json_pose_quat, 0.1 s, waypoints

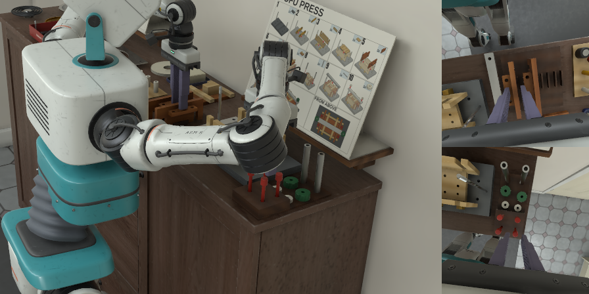R 361 -268 122, 0 0 -100, 9 -100 0, 30. L 381 211 71, 0 0 -100, -9 100 0, 28. Base. Camera -438 -1458 913, 44 77 -46, 88 -48 5
{"right": {"position": [0.361, -0.268, 0.122], "rotation": [0.001, 0.999, 0.047, -0.002], "gripper": 0.030}, "left": {"position": [0.381, 0.211, 0.071], "rotation": [0.002, -0.046, 0.999, 0.001], "gripper": 0.028}, "base": [0.000, 0.000, 0.000]}

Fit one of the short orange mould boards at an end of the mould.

{"right": {"rotation": [-0.002, 0.999, 0.046, 0.001]}, "left": {"rotation": [-0.001, -0.053, 0.999, 0.000], "gripper": 0.000}}
